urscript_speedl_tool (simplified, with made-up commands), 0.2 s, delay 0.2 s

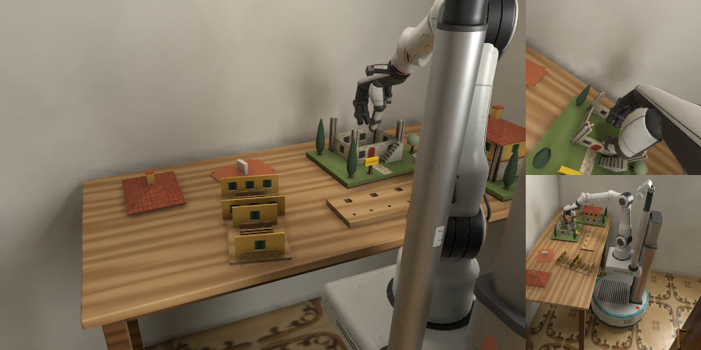R 309 471 1244, -3 100 6, -30 -7 95, 28, tips 21 42 177, 34 91 178, 9 91 178, -14 57 94, -30 56 85. Base. Camera 621, -1 46 89, 100 3 0

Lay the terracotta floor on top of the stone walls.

speedl(in_tool([0.147, 0.017, -0.008, 0.03, -0.01, 0.46]), a=5)
rq_move(202)
set_thumb([0.000, 0.000, 0.000])
set_index([0.000, 0.000, 0.000])
set_middle([0.000, 0.000, 0.000])
set_ring([0.000, 0.000, 0.000])
set_little([0.000, 0.000, 0.000])
set_base([0.000, 0.000, 0.00])
